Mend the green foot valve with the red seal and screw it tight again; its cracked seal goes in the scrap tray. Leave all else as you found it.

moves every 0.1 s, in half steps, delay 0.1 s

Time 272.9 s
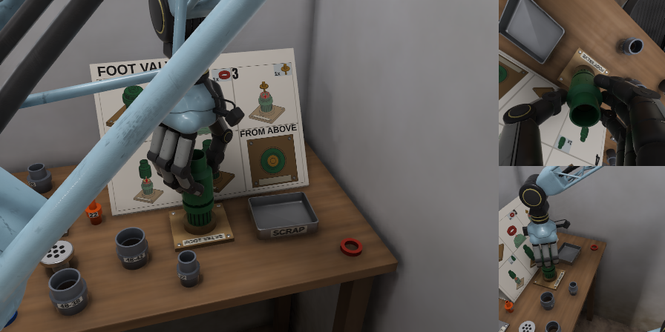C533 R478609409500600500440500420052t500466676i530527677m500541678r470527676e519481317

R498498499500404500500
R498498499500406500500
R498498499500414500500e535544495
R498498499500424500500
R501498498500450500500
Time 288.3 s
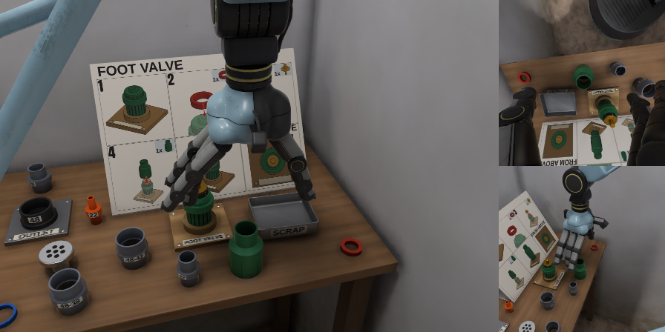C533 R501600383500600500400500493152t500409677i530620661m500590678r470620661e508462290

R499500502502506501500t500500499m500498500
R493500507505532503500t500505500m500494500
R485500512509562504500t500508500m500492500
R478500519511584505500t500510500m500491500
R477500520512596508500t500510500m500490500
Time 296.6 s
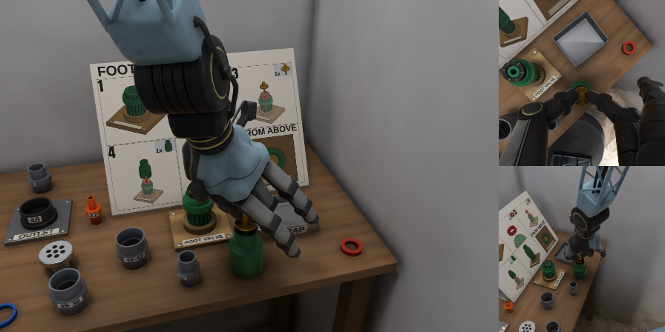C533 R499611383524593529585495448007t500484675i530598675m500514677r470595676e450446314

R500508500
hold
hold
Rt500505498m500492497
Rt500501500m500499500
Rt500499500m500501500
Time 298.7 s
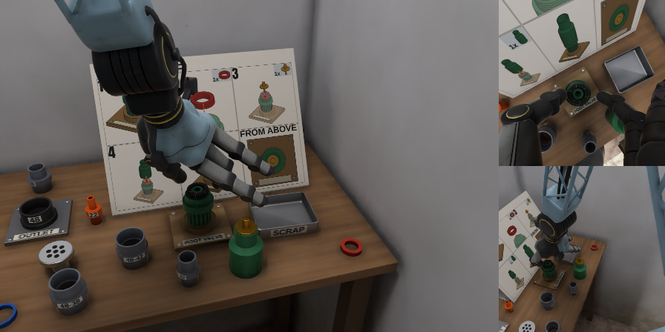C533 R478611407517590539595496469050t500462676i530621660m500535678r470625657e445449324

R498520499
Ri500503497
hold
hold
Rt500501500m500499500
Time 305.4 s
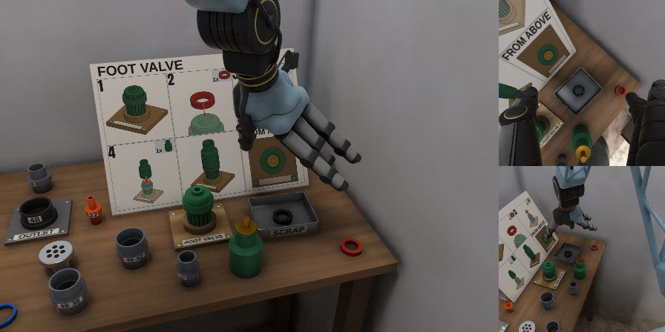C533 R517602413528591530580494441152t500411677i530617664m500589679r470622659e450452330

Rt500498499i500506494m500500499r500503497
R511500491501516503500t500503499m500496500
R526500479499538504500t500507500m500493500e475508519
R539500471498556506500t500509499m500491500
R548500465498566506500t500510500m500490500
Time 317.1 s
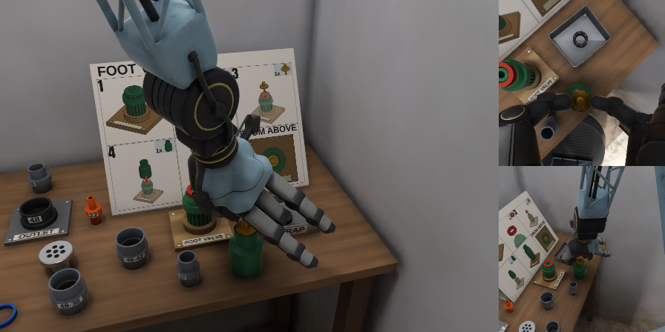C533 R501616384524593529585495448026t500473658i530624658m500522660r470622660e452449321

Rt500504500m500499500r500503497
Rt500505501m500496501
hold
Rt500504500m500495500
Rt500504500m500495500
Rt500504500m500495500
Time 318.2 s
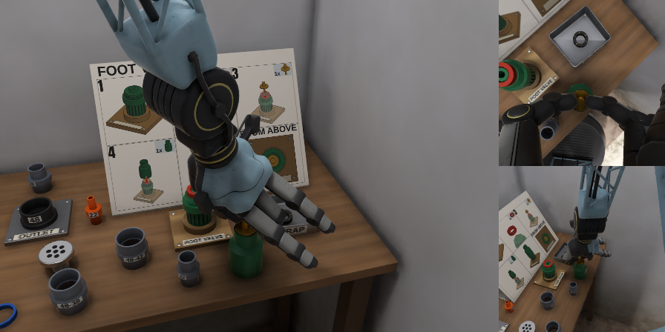C533 R500616384524593529585495448009t500481658i530624657m500514660r470622659e452449321

R500484500i500492506r500492506
R500470500t500506497i500492506m500489495r500491507
R500460500i500492506r500492506
R496458502500498500500i500492505r500492505
R481462514503494499500i500492505r500495503
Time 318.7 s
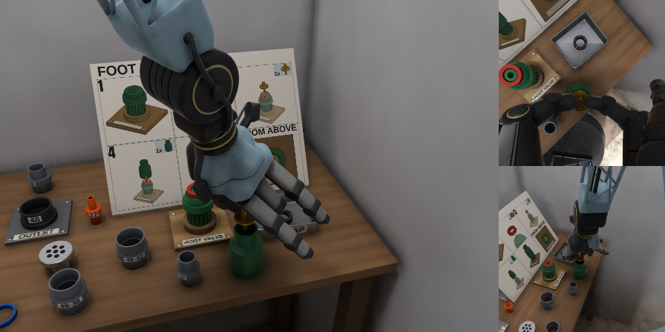C533 R501610384524593529585495448007t500482657i530612667m500512659r470611668e448447318

R462468528503490499500i500492505r500497502
R442480540504484498500i500492505r500495503
R427490552504480498500i500492504
R423498554504480498500i500493504r500497501
R425500553506480499500i500494503r500498501
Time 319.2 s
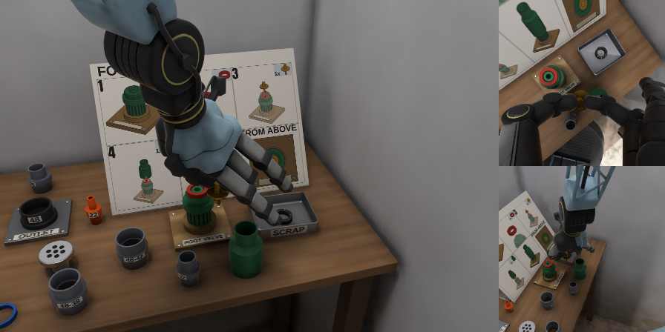C533 R487604394521591535591495459007t500482657i530599674m500512659r470603673e441444313

R439500543506484499500r500497501
R458498530506488499500r500496502
R477498516
Rr500496502
hold
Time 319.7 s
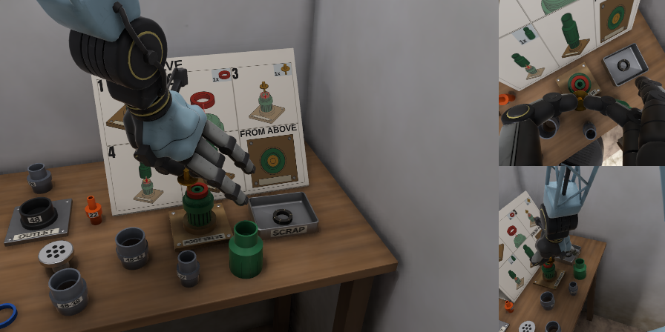C533 R475604402518590539595495468007t500482657i530595676m500512659r470599675e437445316

hold
R508500517
R515504534
R517516536
R510526524
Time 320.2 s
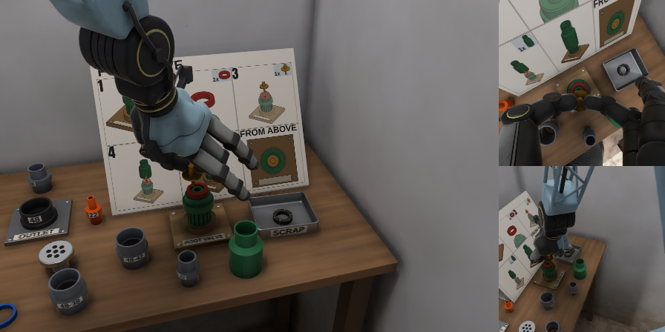C533 R477605407518590540595495468007t500482657i530595676m500512659r470596676e439446318

R506532509
R502532504500500500500
R498528499
R498520499
R501512498
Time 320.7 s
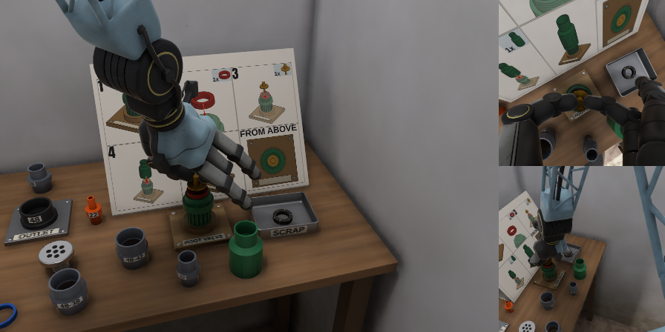C533 R478613409518590539595495468007t500482657i530595676m500512660r470596676e443450327

hold
hold
hold
Rt500503498m500494497
Rt500500501m500499500
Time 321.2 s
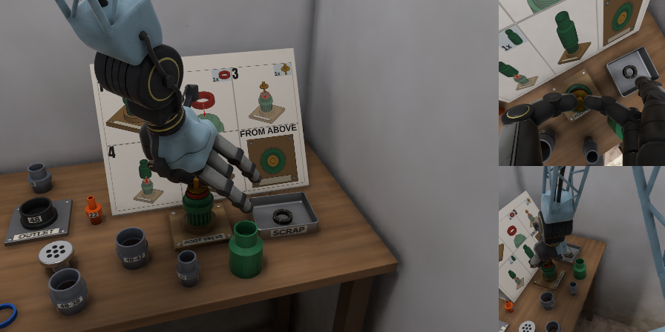C533 R478614409518590539595495468007t500482657i530595676m500512660r470596676e444451328

R500500500500498500500t500499500m500501500
hold
Rt500499499m500501499
R498494499t500499499
R500474500t500495500i500502499m500505500r500502499
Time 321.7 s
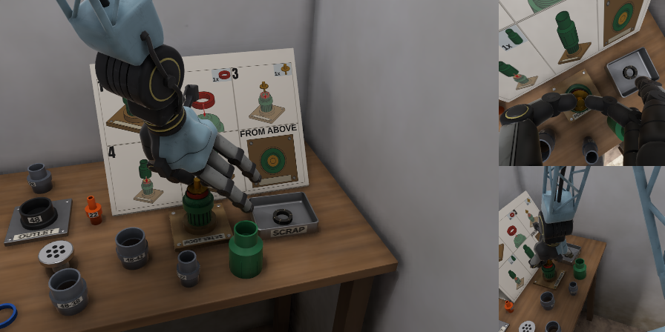C533 R478614409518590539595495469011t500480658i530595676m500514660r470596676e445451328

R501452498t500491500i500515492m500510500r500515492
R501442498t500494500i500517491m500508500r500517490
R500448500500502500500t500498500i500516490m500505500r500516490
R499468502i500514490r500512491
Ri500512491r500511491
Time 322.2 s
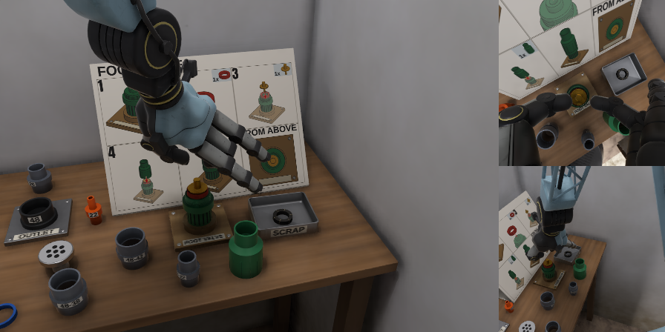C533 R478602409518590540595495468027t500473657i530613667m500523660r470614666e439446319

Ri500509492r500508493
hold
R500500500t500500501
Rt500493508i500499500m500507507r500497503
Rt500474519i500491506m500528518r500486511
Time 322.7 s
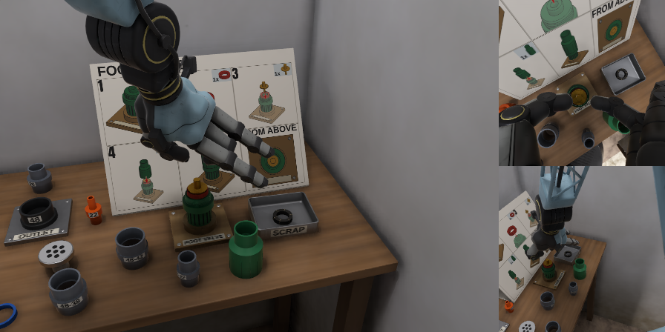C533 R478602409518590539595495468027t500474658i530619662m500524660r470624658e438446318

Rt500450520i500480512m500552519r500475517
Rt500445511i500483510m500556510r500473516
Rt500462501i500491504m500538500r500480510
Rt500479497i500499500m500517497
Rt500490497i500504497
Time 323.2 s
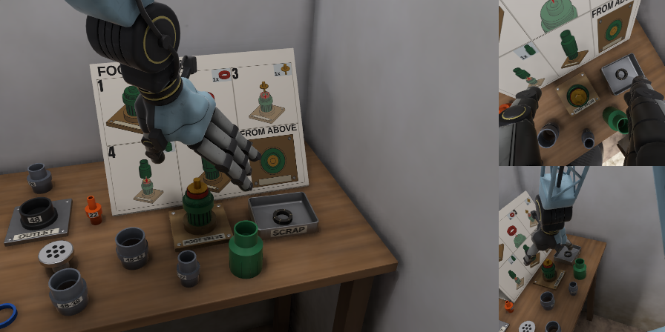C533 R478602409518590539595495468149t500415678i530592679m500587679r470593677e438446318

Ri500505496m500502499
R501500498498496499500t500499499i500499498m500499500r500497501
R507500493493476493500t500504499i500495498m500495500r500494500
R511500488488452485500t500508500i500491498m500492500r500491500
R517498482485438480500t500509500i500492498m500491500r500490500
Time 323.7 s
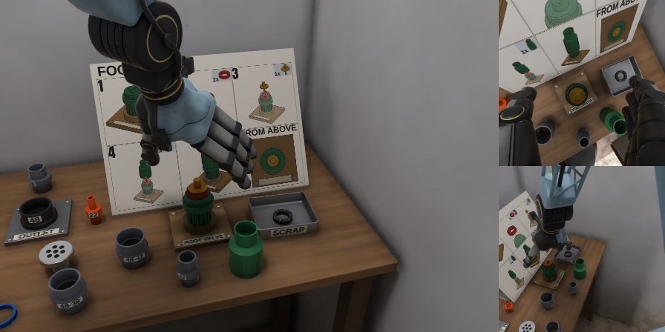C533 R479602408517591538597491479151t500412676i530585680m500586679r470586679e439446318

R515498481483434479500t500510500i500492499m500491500r500490500
R515500481483432479500t500508499i500491499m500490499r500490499
R516500480481430478500t500507499i500491499m500490499r500490499
R518500481481426478500t500506500i500490500m500490500r500490500
R515498481480424479500t500507500i500490500m500490500r500490500
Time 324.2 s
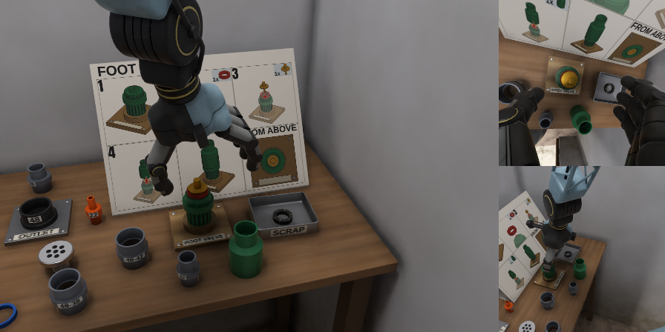C533 R483602403513593533587473542122t500424676i530570678m500570678r470569678e447445314

R518500481482424480500t500507500i500489500m500489500r500489500e543500483
R518500481483424482500t500508500i500489500m500489500r500489500
R519500479483420482500t500509499i500489500m500489500r500489500
R521498480483418482500t500509499i500489500m500495500r500495500
R521500480483416482500t500510500i500495500m500495500r500495500
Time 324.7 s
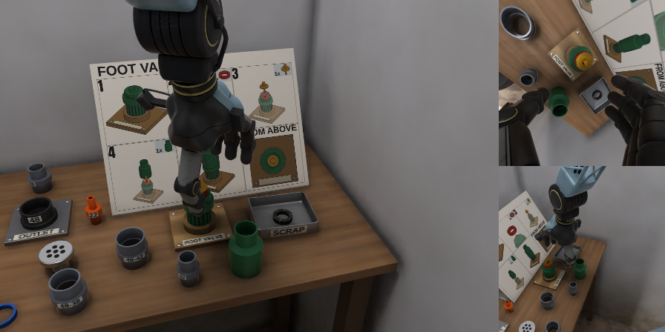C533 R487602398509596526533473590096t500435676i530554678m500554678r470553678e457445310

R521500480484416484500t500510500i500496500m500495500r500496500
R519500479483416486500t500510500m500496500
R520498482485414487500t500503500i500496500r500497500
R520500482486414488500i500499500r500499500
R520500482486414488500t500502500
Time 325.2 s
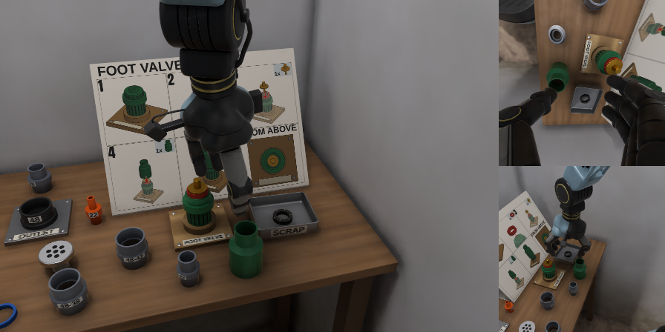C533 R492602393506598518457486589080t500446676i530548678m500549678r470549678e466446307

R520500482487414491500t500505500i500498500m500497500r500497500
R517500482487414494500t500515499i500493500m500492500r500492500
R518502483489414495500t500502500i500501500m500499500r500501500
R518502483489414495500m500502500r500503500
R517504485488410497500r500504500
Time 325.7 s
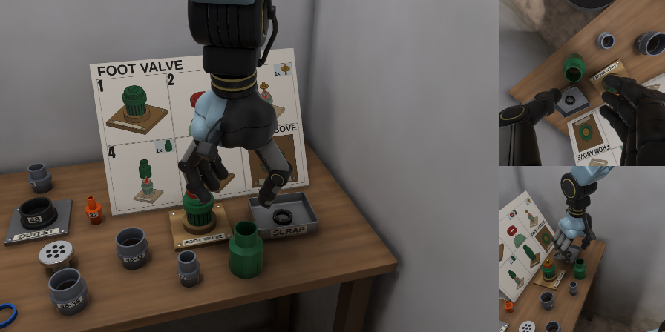C533 R497602388502599510406498534069t500453676i530546678m500545678r470546678e476448303

R517508485488406497500
R514516486489408498500
R509524490491418499500
R506524494493438500500
R504514498496468499500
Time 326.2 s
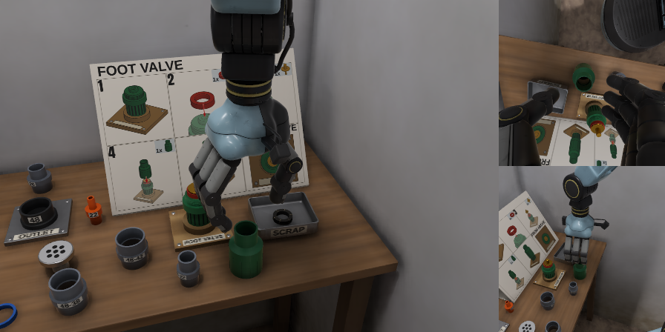C533 R501606384499600501410500457075t500450676i530548678m500548678r470548678e489454301

hold
hold
hold
R497518501500502500500t500501500i500499500m500499500r500499500
R494536501
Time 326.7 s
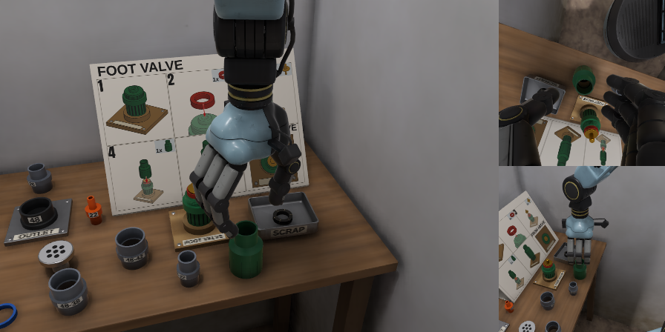C533 R501607384500600500413500450075t500449676i530548678m500548678r470548678e492455302

R496552502
R499560502
R500562500
R500562500
R500552500
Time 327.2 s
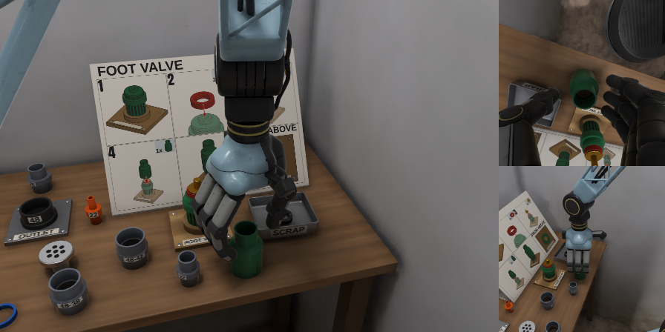C533 R500621384499600500413499450074t500450676i530548678m500547678r470548678e498461310

R498540499
R498520499
R500506500
hold
hold
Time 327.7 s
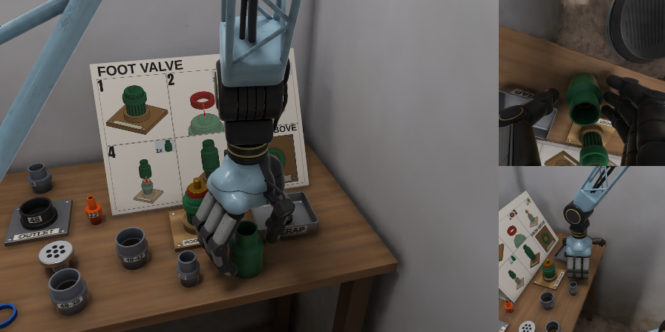C533 R500629384500600500413500450074t500450676i530548678m500547678r470548678e501465316

Rt500502500i500498500m500498500r500498500
Rt500505500i500495500m500495500r500495500
Rt500509500i500492500m500492500r500492500
Rt500511500i500490500m500489500r500490500
Rt500512500i500489500m500488500r500489500
Rt500512500i500488500m500502500r500488500
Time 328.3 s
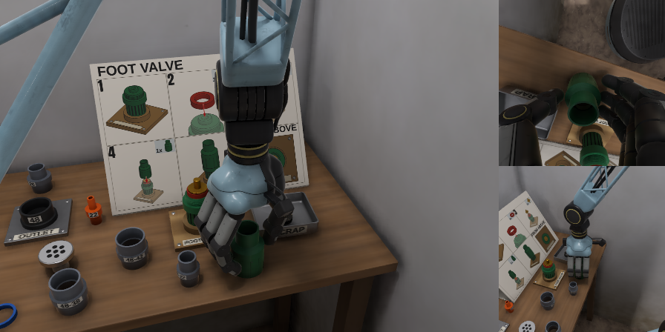C533 R500629384500600500413500450056t500459676i530539678m500538678r470539678e501465316

Rt500499500i500488500r500489500
Rt500504499i500501500m500494499r500501500
Rt500507498i500502499m500486498r500501499
Rt500515496i500500498r500500498
R500496500m500490498
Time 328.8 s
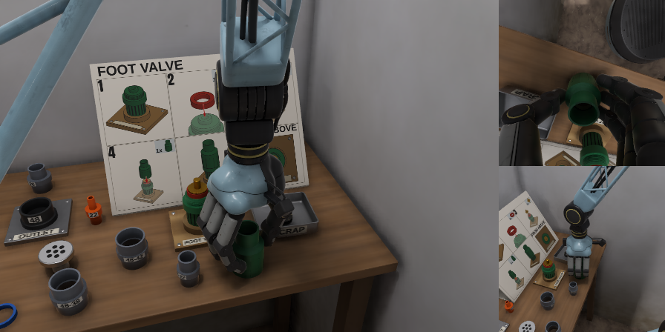C533 R500629384500600500413500450053t500463676i530531677m500539678r470531678e501465316

R498476499t500515496i500496499m500487498r500496499
R498452499m500484497
R500424500i500496500m500483497
R499408502m500482497r500498500
R496400507500494500500e466462443
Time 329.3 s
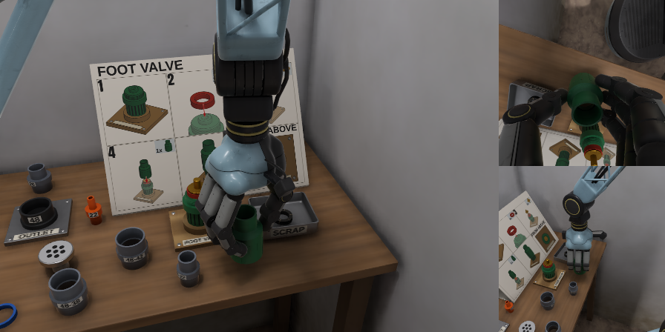C533 R500617384500600500413500450052t500466675i530529677m500541679r470527676e497461310

R486400514499484502500
R474410531499468502500
R458426549497452501500
R442454565497436501500
R435480575496424502500
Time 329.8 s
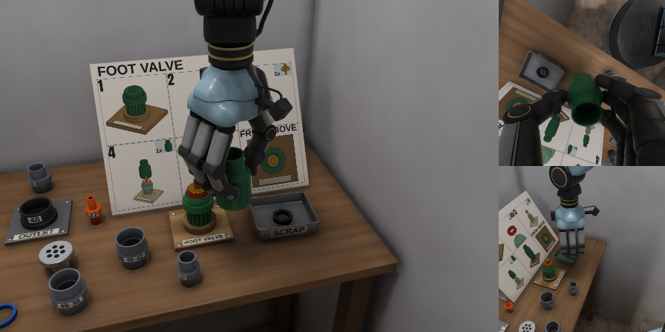C533 R493594392500600499429500429052t500466675i530529677m500541679r470526676e490453300

R434500576498420503500
R436508573498424503500
R450516553499438502500
R467520535499456502500
R484516516502478501500
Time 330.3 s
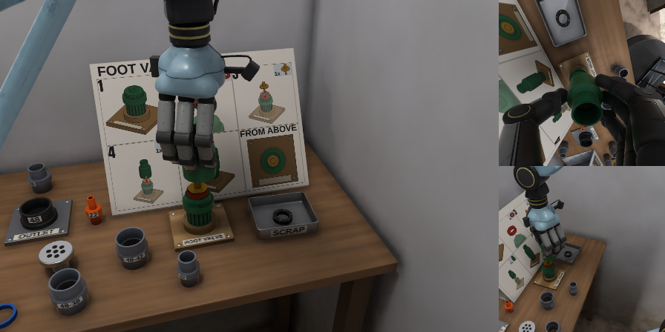C533 R478596408500600497485497401052t500466675i530529677m500541679r470526676e500463314

hold
hold
hold
R501514498500496500500
R500530500500492500500
